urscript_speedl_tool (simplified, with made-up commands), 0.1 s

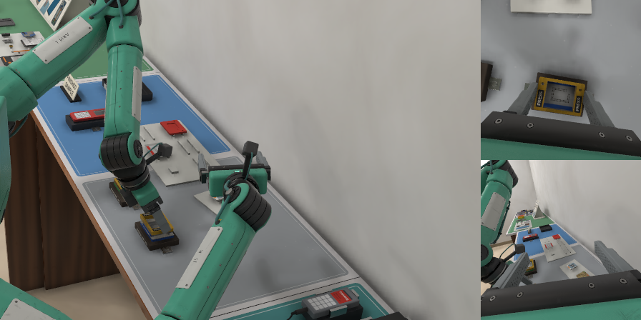R 43 759 1354, -15 7 99, 99 -5 15, 110. L -109 971 1433, 38 90 19, 46 0 -89, 77. Base. Camera 1021, 4 49 87, 100 -8 0

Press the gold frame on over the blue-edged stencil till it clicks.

right: speedl(in_tool([0.000, 0.000, 0.000, 0.00, 0.00, 0.00]), a=5)
right: rq_move(0)
left: speedl(in_tool([-0.002, 0.003, 0.006, 0.00, 0.00, 0.00]), a=5)
left: rq_move(101)
set_base([0.000, 0.000, 0.00])
